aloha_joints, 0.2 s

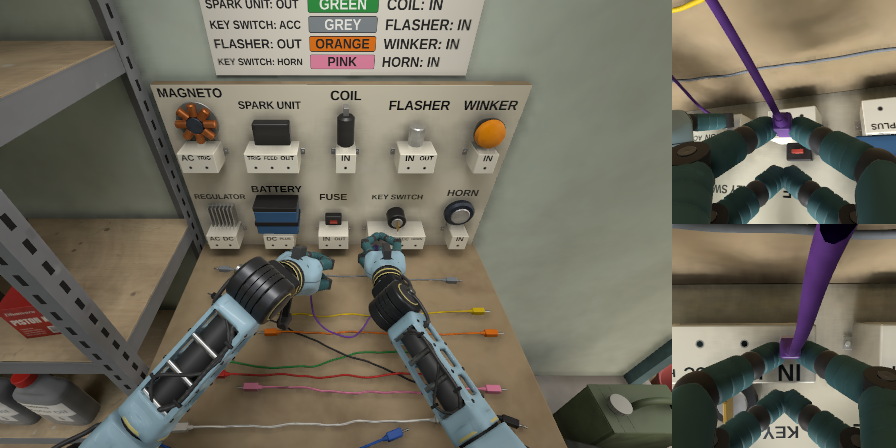R joints 18 1 -26 80 -40 -33 -39, 670 -98 897, 96 0 -26, 0 100 0, 4, tips 18 -6 130, 19 14 130, -19 4 129, -19 -4 129. L joints 23 16 -38 110 7 -69 -65, 563 42 939, 74 -27 -62, 34 94 0, 6, tips 19 10 130, 19 -12 131, -19 -5 130, -19 5 130. Torso joints 712. Base. Head 0 41. Camera 134 1 1421, 76 0 -65, 0 -100 0
[0.399, 0.282, -0.661, 1.923, 0.126, -1.207, -1.129, 0.05, 0.019, 0.010, 0.130, 0.019, -0.012, 0.131, -0.019, -0.005, 0.130, -0.019, 0.005, 0.130, 0.320, 0.017, -0.457, 1.405, -0.704, -0.584, -0.680, 0.04, 0.018, -0.006, 0.130, 0.019, 0.014, 0.130, -0.019, 0.004, 0.129, -0.019, -0.004, 0.129, 0.712, 0.000, 0.000, 0.000, 0.001, 0.714]

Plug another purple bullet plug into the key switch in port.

[0.399, 0.281, -0.661, 1.922, 0.126, -1.207, -1.129, 0.00, 0.019, -0.007, 0.122, 0.018, 0.017, 0.114, -0.019, 0.018, 0.115, -0.019, -0.018, 0.115, 0.346, 0.002, -0.445, 1.353, -0.738, -0.560, -0.653, 0.00, 0.018, 0.026, 0.105, 0.020, -0.034, 0.085, -0.019, -0.037, 0.085, -0.019, 0.037, 0.085, 0.712, 0.000, 0.000, 0.000, 0.003, 0.713]
